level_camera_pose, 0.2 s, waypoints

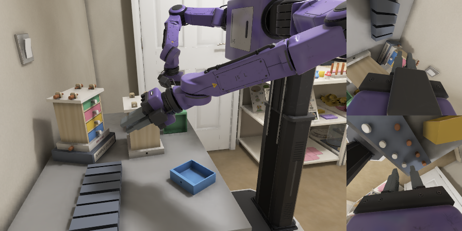R -5 342 1125, 6 99 16, -94 0 35, 32. L -130 257 604, -88 47 6, -47 -84 -27, 14. Base. Camera 428, -1 36 93, 100 3 0
R499585531506599516406500535032 L467564401412547506453416473014 B500500500

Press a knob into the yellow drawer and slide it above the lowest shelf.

R499592531505599516407499536032 L468565401412547506453416473014
